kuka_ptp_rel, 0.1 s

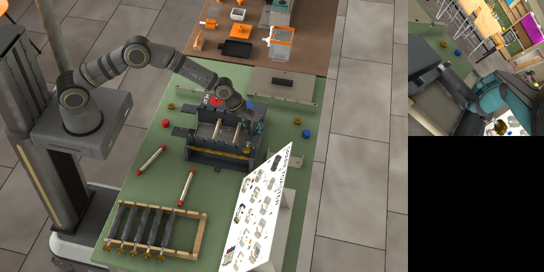R joints -30 57 -22 70 3 22 20, 652 147 117, 0 -8 -100, 100 0 0, 17, tips 13 24 104, 17 53 105, 3 54 105. Torso joints 588. Base. Camera 823 -992 1458, -19 61 -77, 96 26 -3

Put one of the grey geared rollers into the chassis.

PTP_REL {A1 -0.03, A2 0.24, A3 -0.01, A4 0.08, A5 0.02, A6 -0.29, A7 0.10}
GRIP(1.8)
